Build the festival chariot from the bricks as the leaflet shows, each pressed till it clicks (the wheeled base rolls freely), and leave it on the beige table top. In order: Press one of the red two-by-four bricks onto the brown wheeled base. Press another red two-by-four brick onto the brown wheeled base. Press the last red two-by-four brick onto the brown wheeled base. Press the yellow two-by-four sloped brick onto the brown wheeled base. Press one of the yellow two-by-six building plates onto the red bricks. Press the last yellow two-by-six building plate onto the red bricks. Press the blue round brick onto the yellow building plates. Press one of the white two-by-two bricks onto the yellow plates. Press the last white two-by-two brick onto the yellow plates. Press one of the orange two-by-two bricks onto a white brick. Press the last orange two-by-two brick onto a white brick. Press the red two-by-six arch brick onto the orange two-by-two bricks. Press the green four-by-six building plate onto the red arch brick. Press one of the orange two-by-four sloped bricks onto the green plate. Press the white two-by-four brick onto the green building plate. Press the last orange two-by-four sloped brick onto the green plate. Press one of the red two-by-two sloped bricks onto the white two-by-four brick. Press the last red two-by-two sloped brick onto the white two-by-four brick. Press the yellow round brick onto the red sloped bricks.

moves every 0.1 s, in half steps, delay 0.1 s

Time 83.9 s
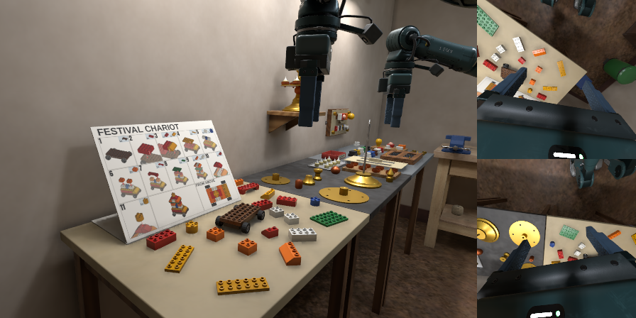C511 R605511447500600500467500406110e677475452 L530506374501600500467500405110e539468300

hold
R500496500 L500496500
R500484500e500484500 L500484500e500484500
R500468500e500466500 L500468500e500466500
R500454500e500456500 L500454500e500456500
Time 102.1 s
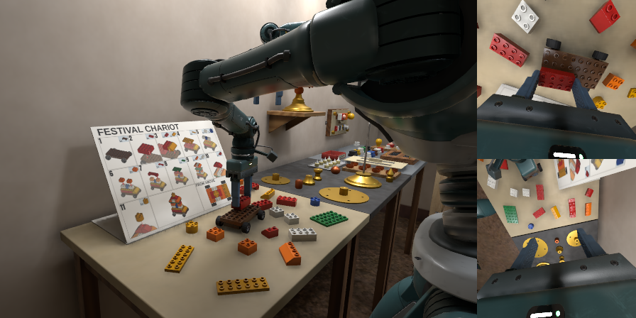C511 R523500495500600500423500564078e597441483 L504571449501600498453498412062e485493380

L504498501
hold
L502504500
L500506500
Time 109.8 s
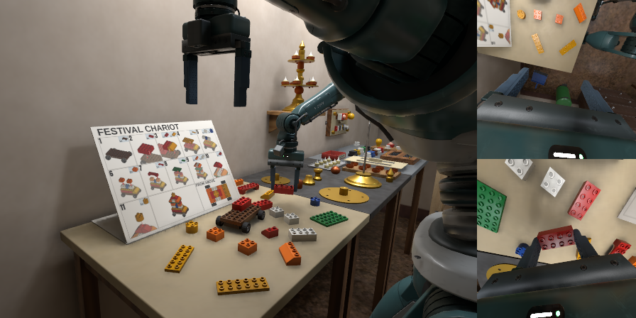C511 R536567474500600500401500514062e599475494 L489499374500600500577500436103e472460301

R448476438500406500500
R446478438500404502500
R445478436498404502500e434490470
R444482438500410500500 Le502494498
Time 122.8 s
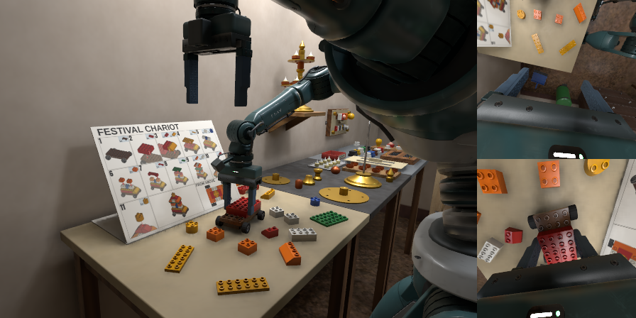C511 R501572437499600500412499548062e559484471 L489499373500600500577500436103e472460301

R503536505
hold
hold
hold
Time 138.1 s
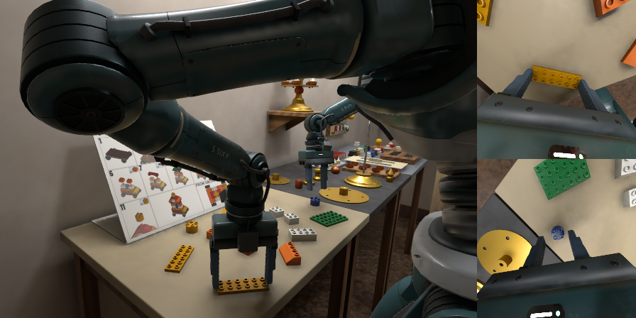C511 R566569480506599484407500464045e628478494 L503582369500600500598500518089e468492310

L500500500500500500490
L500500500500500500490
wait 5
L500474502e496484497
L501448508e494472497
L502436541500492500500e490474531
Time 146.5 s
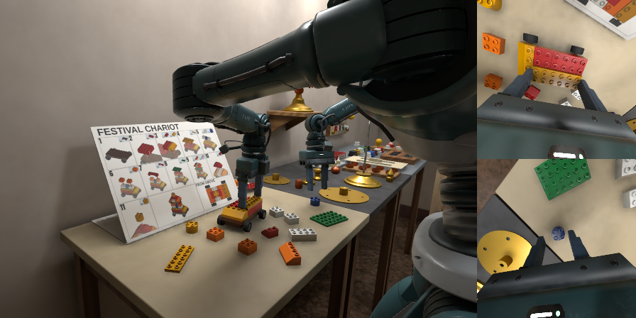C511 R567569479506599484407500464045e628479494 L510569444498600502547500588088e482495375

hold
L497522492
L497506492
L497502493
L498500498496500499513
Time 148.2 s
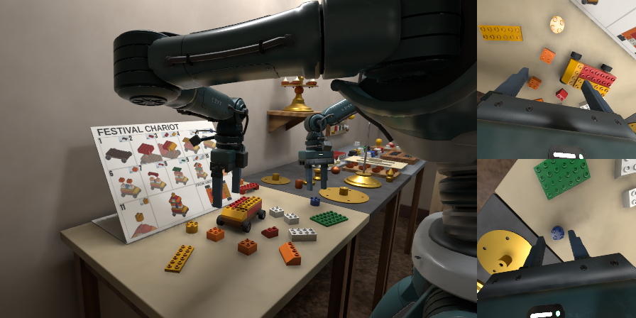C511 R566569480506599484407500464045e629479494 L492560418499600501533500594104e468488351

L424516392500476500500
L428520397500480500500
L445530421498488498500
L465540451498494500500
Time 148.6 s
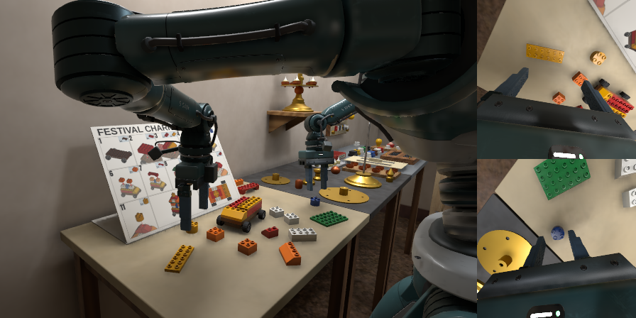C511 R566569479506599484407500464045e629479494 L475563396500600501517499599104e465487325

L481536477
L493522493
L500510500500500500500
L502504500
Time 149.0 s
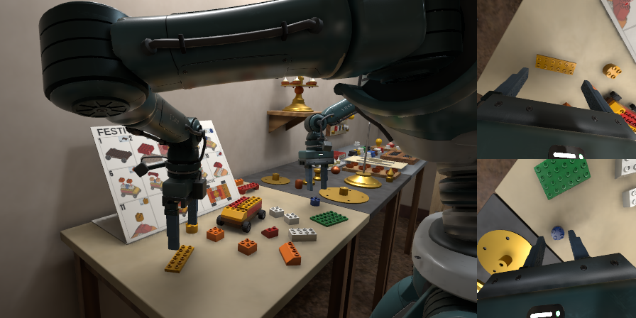C511 R566569480506599484407500464045e629479494 L472569391500600500515500599104e466490320

L500502500
hold
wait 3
L492522499
L486546496
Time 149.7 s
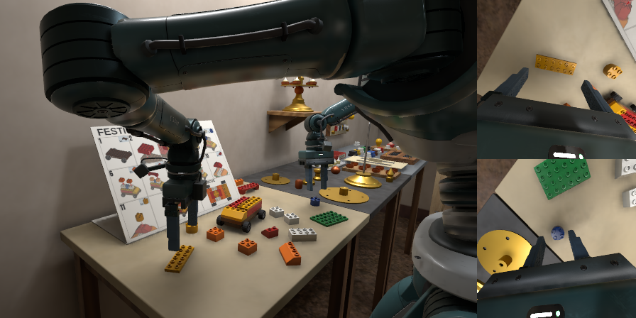C511 R566569480506599484407500464045e629479494 L472570392500600500515500599104e466490320

R500500500 L488556496
L494550499
L498530500
L500510500
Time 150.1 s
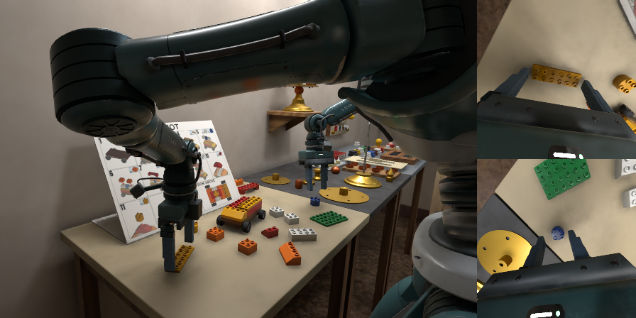C511 R566569480506599484407500464045e629479494 L470581391500600500515500599104e467494321

hold
L500500500500500500460
L500500500500500500460
L500500500500500500460
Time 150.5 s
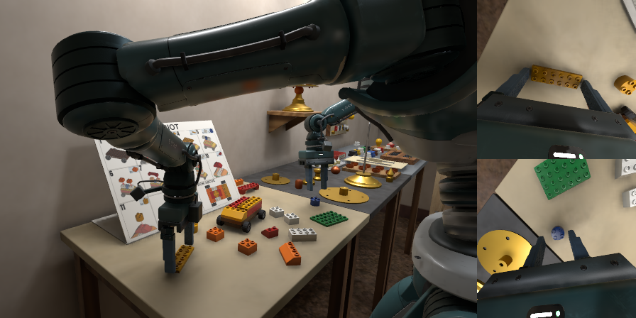C511 R566569480506599484407500464045e629479494 L470582391500600500515500599097e467495322

L500500500500500500460
L500500500500500500490
L500500500500500500490
L500500500500500500490
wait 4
L500472502e496480497
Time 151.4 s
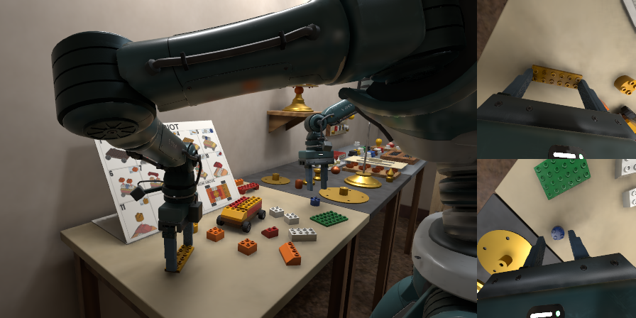C511 R566569480506599484407500464045e629479494 L470582391500600500516500599088e467495322

L505444509
L523430540500506500500
L544432575500512500500
L559446599498518500500
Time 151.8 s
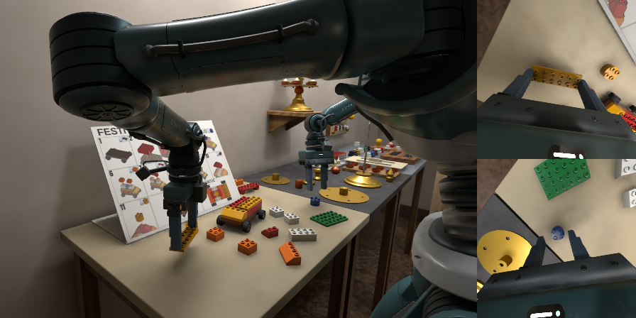C511 R566569479506599484407500464045e628479494 L472572394500600501517500599088e466491323

L563462610498522500500
L565470612500524500500e515494619
L565470614502524500500e524492615
L567472615502524500500e535494612
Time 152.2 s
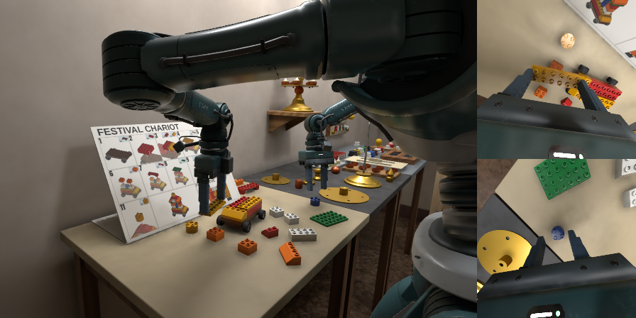C511 R566569480506599484407500464045e629479494 L487561420500600499534501594088e467489346

L565476612500524500500e545494609
L555494597500516500500
L546514577502508500500
L526526544
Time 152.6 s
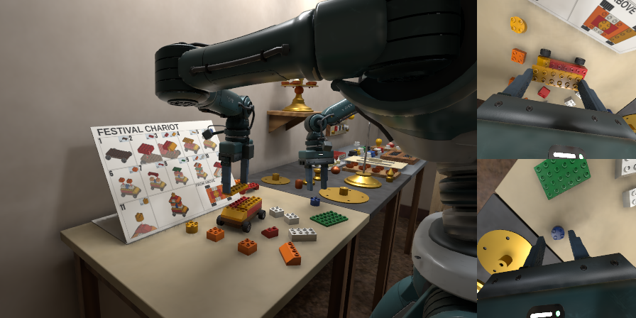C511 R566569480506599484407500464045e629479494 L501558443500600499547501588088e477488370

L506526513
L498520500
L498514498
hold
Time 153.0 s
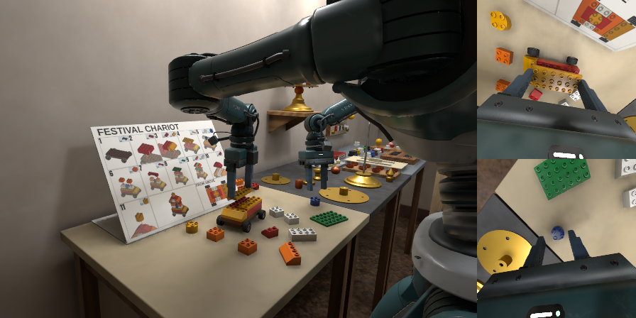C511 R566569479506599484407500464045e629479494 L503563446500600500548500588088e481492375

hold
hold
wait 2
L499506504
L497510506
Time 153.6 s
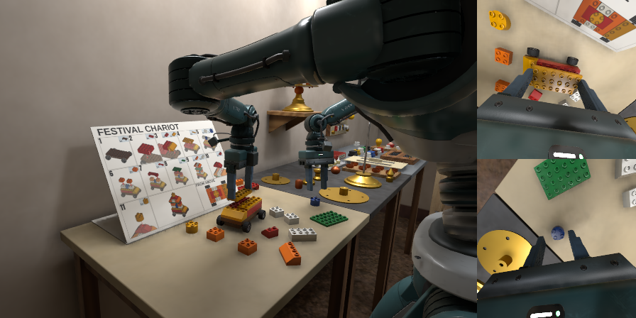C511 R566569480506599484407500464045e629479494 L503564446500600500548500588088e481492375

L499514504
L502516500
L502514498
L500508500
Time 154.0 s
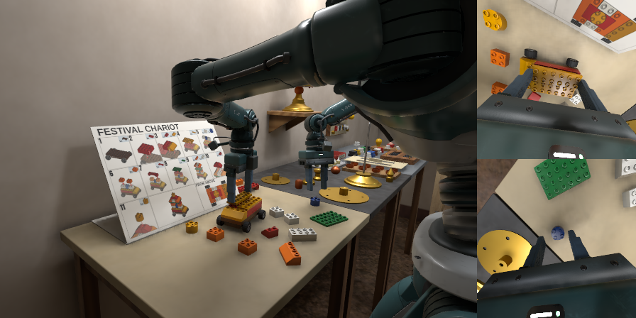C511 R566569480506599484407500464045e629479494 L503567447500600500548500588088e482494376

L500504500
L502504500
L502504500
L500506500
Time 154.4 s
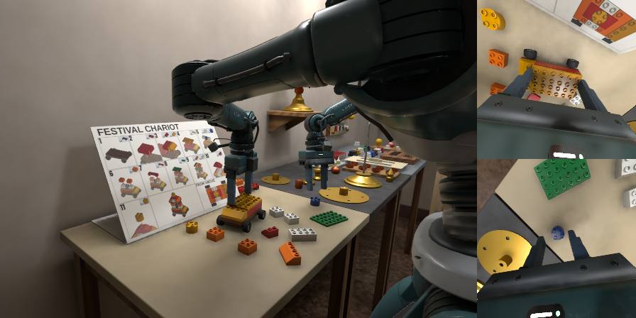C511 R566569480506599484407500464045e629479494 L503568447500600501548500588088e482494376

hold
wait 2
L500502500
L500500500
L500498500
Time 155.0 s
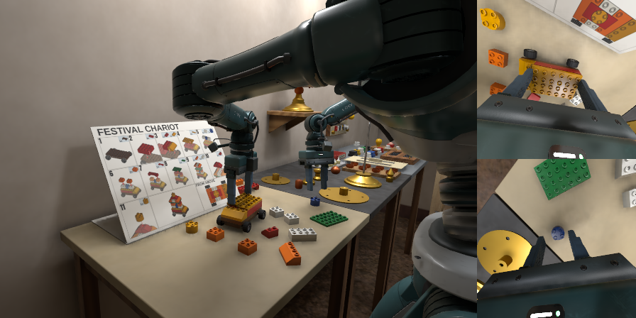C511 R566569480506599484407500464045e629479494 L503568447500600500548500588088e482494376

L500496498
L502496500
hold
hold
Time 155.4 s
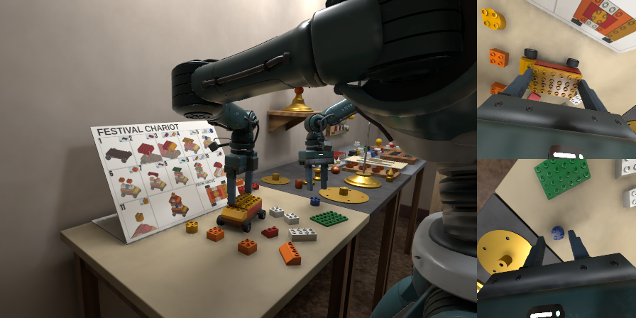C511 R566569480506599484407500464045e629479494 L503567447500600500548500588088e482494376

L500502500
L500506500
L500508500
hold
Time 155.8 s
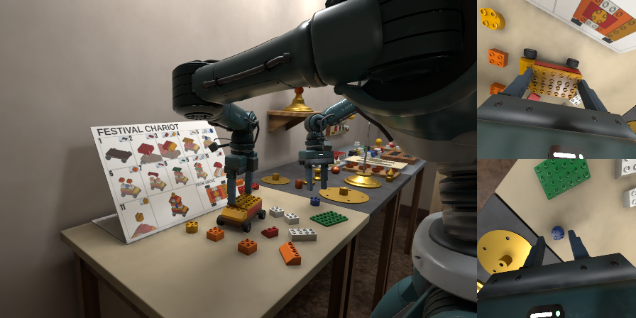C511 R566569480506599484407500464045e629479494 L503568447500600500548500588088e482494376

L500504500
hold
hold
hold
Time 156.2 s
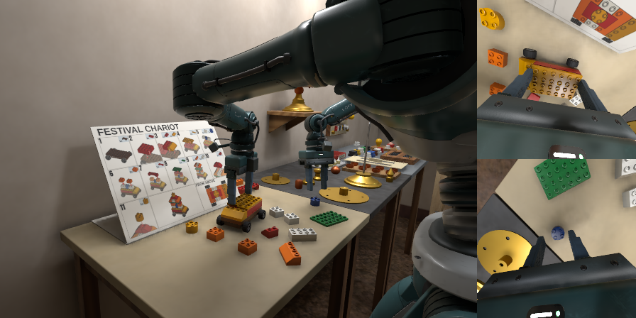C511 R566569480506599484407500464045e629479494 L503568447500600500548500588088e482494376

L500514500
L500524500
L498530498
L499538496
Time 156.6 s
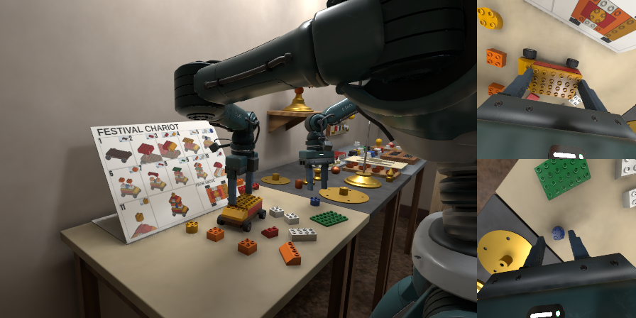C511 R567568479506599484407500464045e629479494 L503568448499600501548499588088e483494376

L497544495
L497546493
L495544491
L495544491
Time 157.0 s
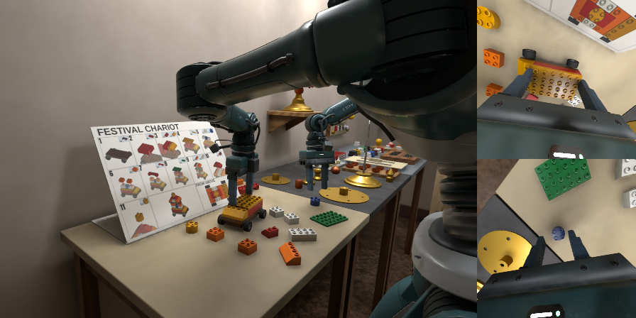C511 R567568479506599484407500464045e628479494 L504569448499600501548499588088e483495377

hold
hold
hold
hold
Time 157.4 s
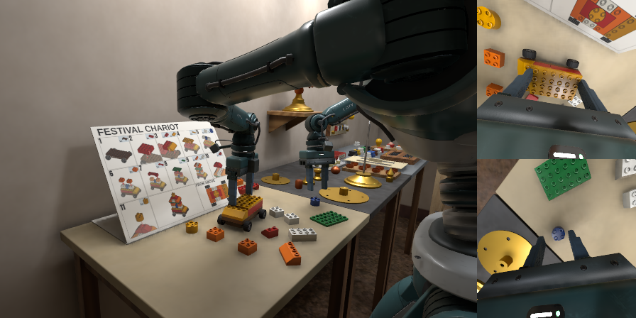C511 R567568479506599484407500464045e628479494 L504569448499600501548499588088e483495377

R495522503500498500500
R493544505
R493554505500498498500
R495548503
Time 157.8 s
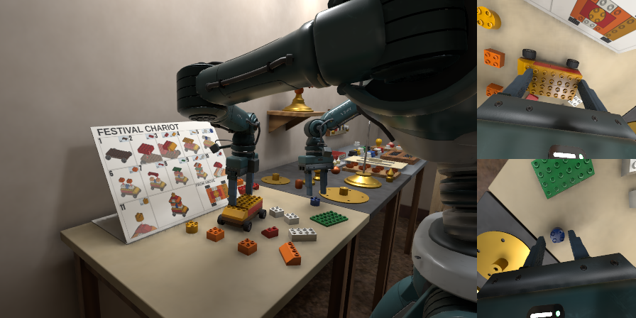C511 R566574480506599484407500463045e626480495 L503569448499600501548499588088e483495377

R498530502e484504502
Re492498501
hold
R497500504498500500460
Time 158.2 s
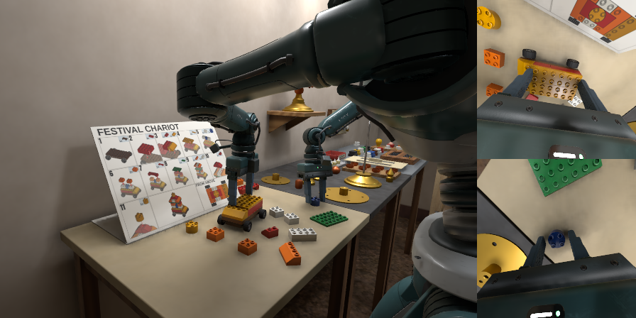C511 R566579480506599485407500462045e623482495 L503569448499600501548499588088e483495377

R497500504498500500460
R498502502500500500460
R498502502500500500464
hold
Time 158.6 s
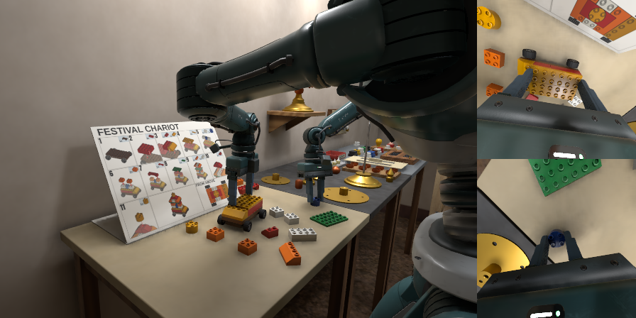C511 R566579480506599485407500462030e623482495 L503569448499600501548499588088e483495377

hold
hold
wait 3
R495504503
hold
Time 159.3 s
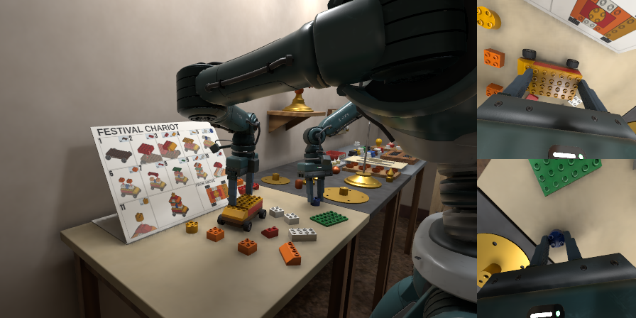C511 R566579480506599484407500462029e623482495 L503569448499600501548499588088e483495377

hold
hold
L495524491
L495508491
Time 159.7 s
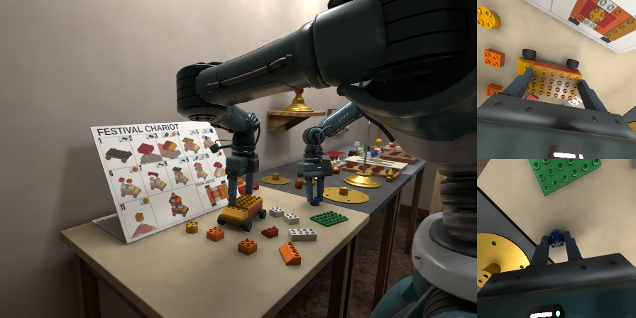C511 R566579480506599484407500462029e623482495 L503569448499600501548499588088e483495377

L499502496
L500500498498498500513
L500500500
L500500500500500500500
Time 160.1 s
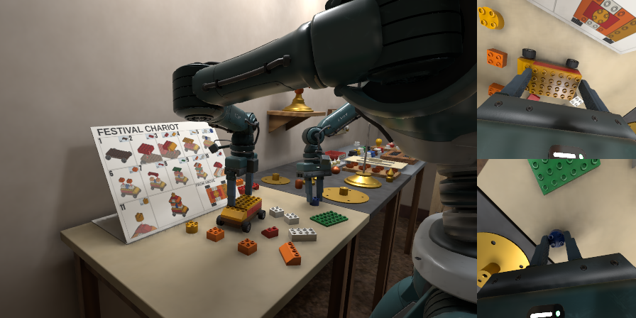C511 R565579480506599484407500462029e623482495 L503568447499600500547500588097e482495376

hold
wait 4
L500504502
hold
hold
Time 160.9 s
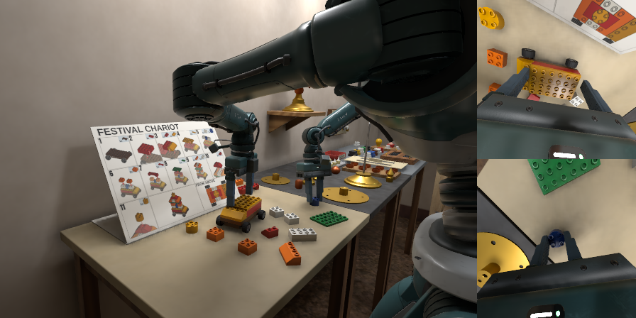C511 R565579480506599484407500462029e623482495 L503568447499600501547500588101e482495376

hold
R498476500 L498472498
R489446494500502500500 L495442489500500500487
R453430473500514500500 L477418462
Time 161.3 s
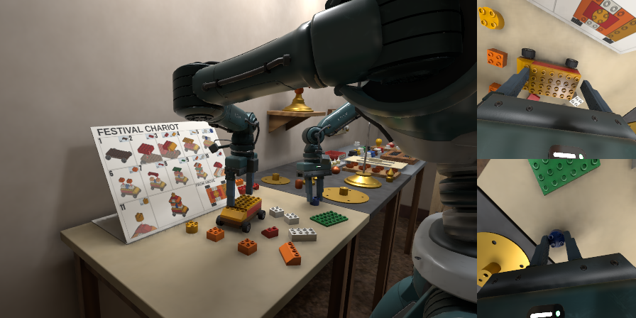C511 R565577480506599484407500462029e624482495 L503567447499600500547500588101e482494376

R418434450500530498500 L457412433
R392448434500546498500 L443414415
R383462429500558500500 L439422404
R381470429500564500500e393486489 L439426400e474478442
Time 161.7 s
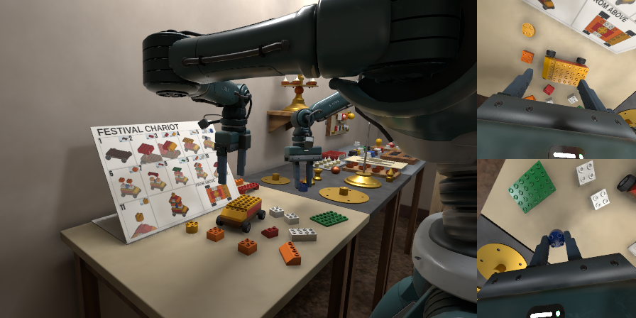C511 R550564471504599484402501482029e614478495 L495548435499600501547499588088e472484362

R381472429500566500500e392482479 L437426400e469458391
R381474431500564502500e393486471 L436428398e478450384
R383478431500560502500 L436426396e490458387
R398494439500540500500 L439426400
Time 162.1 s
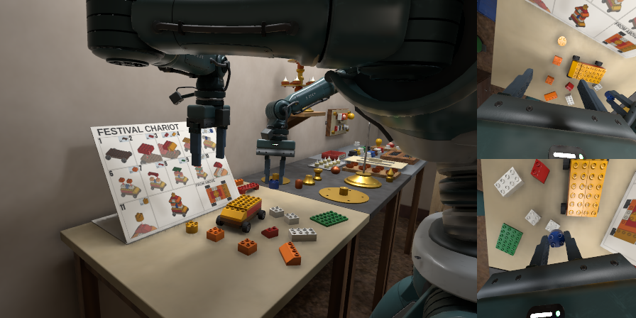C511 R524557455495599484404500529029e590475491 L481532414499600501547499588088e465475339

R418514452500520500500 L439428400
R453526473500508502500 L437426400
R487528492 L437426400
R502522502 L441428405
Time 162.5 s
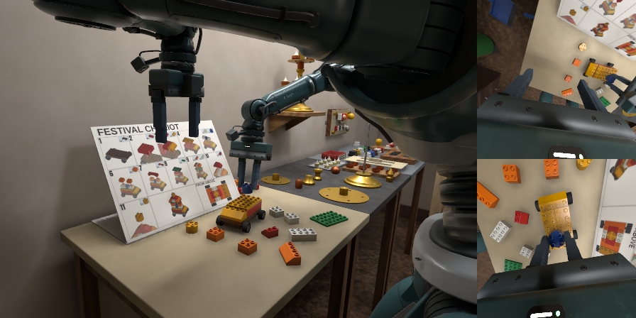C511 R506558445492599485412500548029e573478483 L468516392500600501547499588088e466470316

R502512502 L442434411
R500506502 L454450429498500500500
L469466451
L483482475
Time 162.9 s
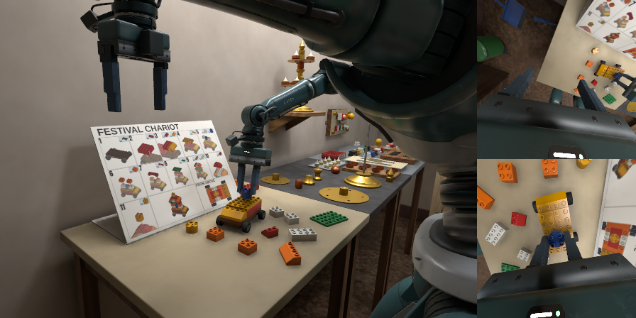C511 R506562445492599485412500548029e573479483 L456502373500600501547499588088e471468301

hold
hold
hold
hold
hold
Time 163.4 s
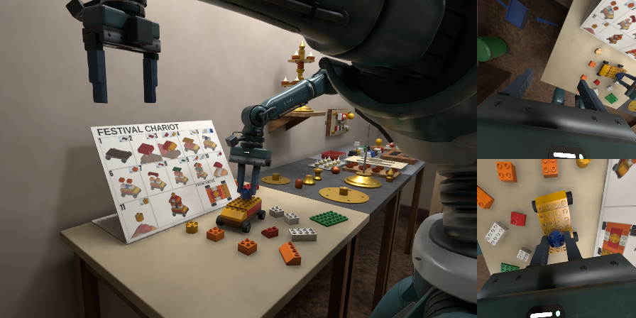C511 R506562445492599485412500548029e573480483 L454500370500600501547500588088e471468300

R502498498
R505498497
hold
hold
hold
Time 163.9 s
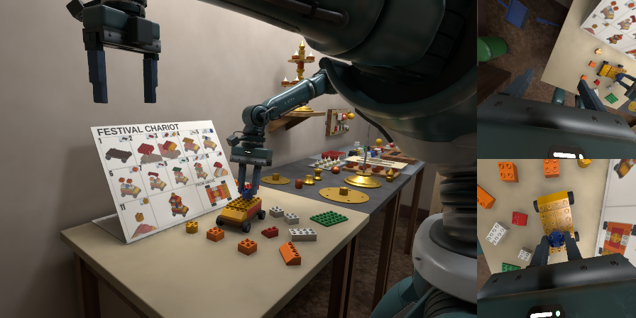C511 R507561445492599485412500548029e574479483 L454500370500600500547500588088e471468300

R494502499
R488502498
R492502499
R498504500
R500506500500502500500
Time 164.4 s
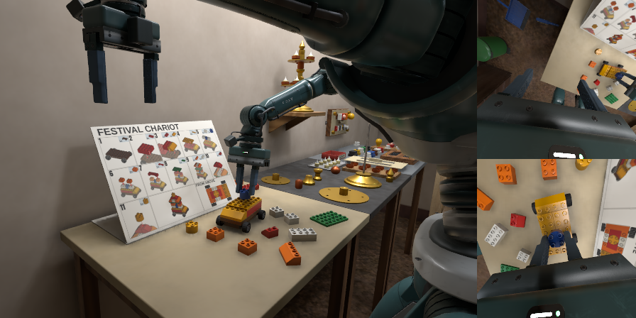C511 R505562444492599485412500548029e572480482 L454500370500600500547500588088e471468300

R500508500
R500508498
R500508500
R500506500
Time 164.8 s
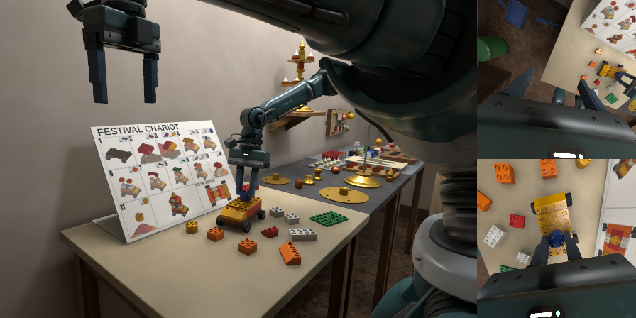C511 R505563444492599485413500549029e572481482 L454500370500600501547500588088e471468300

hold
hold
hold
hold
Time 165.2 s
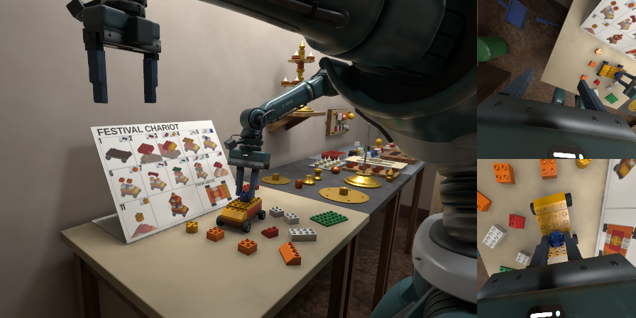C511 R505564444492599485413500549029e572481482 L454500370500600501547500588088e471468300

R500512500
R500518500
R502522502
R502524502
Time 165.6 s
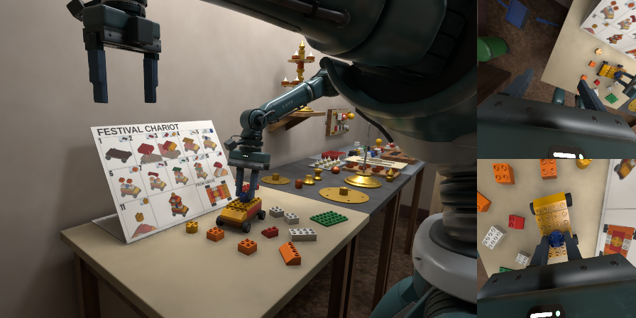C511 R505564444491598485413500549029e572481482 L454500370500600501547500588088e471468300

hold
hold
hold
hold
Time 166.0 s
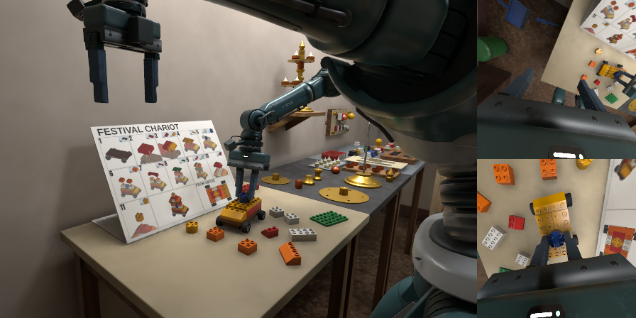C511 R505564444491598485413500548029e572482482 L454500370500600501547499588088e471468300

hold
hold
R501516504
R503506505
